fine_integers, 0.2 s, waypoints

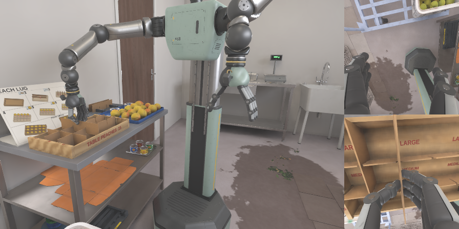R 555 -379 102, -10 -5 -99, -96 -25 11, 0, tips 0 -8 144, 23 7 147, 0 6 147, -23 7 146. L 431 365 255, 0 0 -100, 0 -100 0, 126, tips 0 76 145, 23 -74 147, 0 -74 147, -23 -74 147. Base. Camera 1071 576 421, -79 -56 -27, -58 81 2
55477,-37893,10243,24080,-18563,-756,0,0,-850,14425,2303,654,14650,0,645,14687,-2303,672,14598,43142,36523,25535,31404,-4,-28,12610,0,7575,14485,2303,-7409,14652,0,-7409,14652,-2303,-7409,14652,0,0,0

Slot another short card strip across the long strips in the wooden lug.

55520,-38023,7701,24103,-18579,-787,0,0,750,13584,2303,-182,14228,0,-420,14158,-2303,-287,14134,43170,36581,25503,31406,-7,-14,12610,0,7576,14485,2303,-7410,14652,0,-7410,14652,-2303,-7410,14652,35,3,-2
